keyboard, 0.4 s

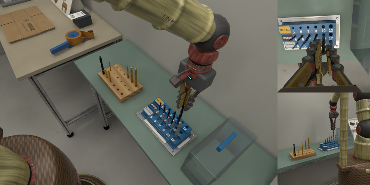R 158 500 357, 0 100 0, 60 0 -80, 8. Camera 1576, -1 77 64, 100 1 0

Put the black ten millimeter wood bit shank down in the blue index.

> f30 x8
